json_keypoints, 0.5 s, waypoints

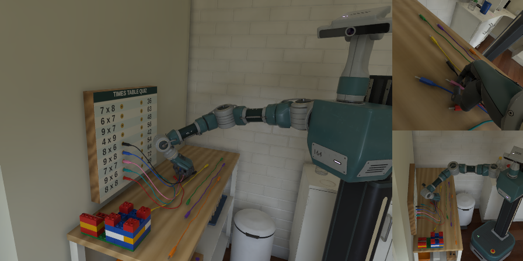R 455 -453 6, -5 -24 -97, -97 23 0, 0, tips 18 35 106, 19 56 108, 7 43 71, -10 41 63, -22 39 57. Base. Camera 667 543 511, -24 -93 -26, -97 24 5
{"arm": {"points": [461.1, -424.6, 122.8, 464.5, -455.3, 6.4, 445.0, -450.8, 6.4], "thumb": [17.9, 34.7, 105.8], "index": [18.7, 55.8, 107.8], "middle": [6.5, 43.2, 70.8], "ring": [-9.7, 41.0, 62.6], "little": [-21.6, 39.2, 56.6]}, "base": [0.0, 0.0, 0.000]}

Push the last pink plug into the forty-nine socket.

{"arm": {"points": [437.3, -403.6, 174.9, 474.2, -426.0, 62.5, 454.1, -426.9, 58.0], "thumb": [17.7, 41.9, 103.0], "index": [19.9, 48.8, 104.7], "middle": [6.5, 43.5, 66.8], "ring": [-9.7, 42.0, 59.0], "little": [-20.6, 40.2, 54.6]}, "base": [0.1, 0.0, 0.000]}
